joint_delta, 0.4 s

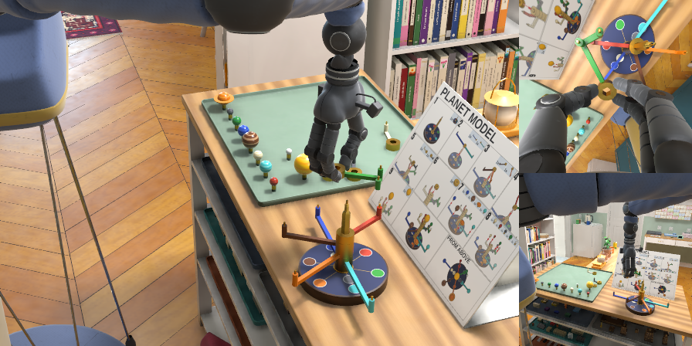R joints 108 51 -119 116 -74 3 -62, 666 -324 186, -1 -3 -100, -81 -58 2, 21, tips 0 -22 175, 15 21 177, -15 23 177. Torso joints 775. Base. Camera 273 -1669 1047, 15 83 -53, 98 -18 -1

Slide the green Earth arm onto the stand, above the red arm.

R540571482486464517426485t500524490i500482493m500480492 T499
